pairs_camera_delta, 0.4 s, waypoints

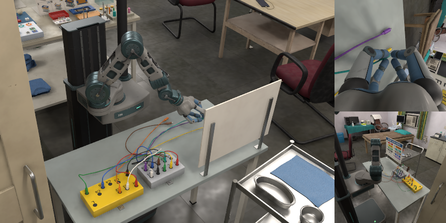R 170 22 2033, 70 46 55, 64 -5 -77, 15, tips 0 -18 157, 15 0 156, 0 16 156, -18 0 157. Base. Camera 1289, 5 -80 -60

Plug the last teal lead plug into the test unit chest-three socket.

position x=-26 y=+16 z=-49 rotation rx=+0.8 ry=+14.4 rz=+18.9 grip=-15 thumb thumb_x=+0 thumb_y=+5 thumb_z=-1 index index_x=-4 index_y=+0 index_z=-2 middle middle_x=+0 middle_y=-4 middle_z=-2 ring ring_x=+8 ring_y=+0 ring_z=-3 | base forward=+0 left=+0 turn_left=+0.0
